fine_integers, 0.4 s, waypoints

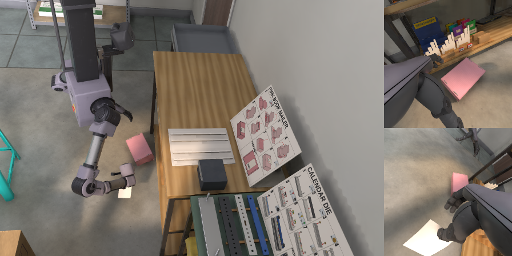R 115 -249 291, -5 -13 -99, 34 93 -14, 46, tips 15 16 124, 23 77 125, 5 78 125, -11 40 66, -27 38 59. L 232 252 261, -12 -31 -94, -93 37 0, 96, tips 15 38 107, 29 -132 104, 5 -133 105, -19 -133 102, -45 -124 83. Base. Camera -212 -1334 2039, 38 56 -73, 89 -43 14
11526,-24924,29051,-5429,-30630,2158,4646,1473,1604,12408,2325,7748,12514,500,7751,12498,-1131,4016,6593,-2710,3783,5900,23190,25188,26090,15915,-23588,2824,9600,1484,3770,10671,2905,-13225,10419,500,-13299,10523,-1893,-13283,10213,-4478,-12422,8289,0,0,0

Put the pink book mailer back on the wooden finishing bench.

11520,-24960,29040,-5430,-30630,2161,4726,1573,1504,12508,2368,7744,12513,500,7750,12495,-1155,3969,6527,-2737,3777,5908,25876,23042,21682,17652,-23382,3767,9600,1492,3810,10641,2928,-13230,10410,500,-13295,10486,-1876,-13346,10171,-4525,-12497,8181,7,17,-1
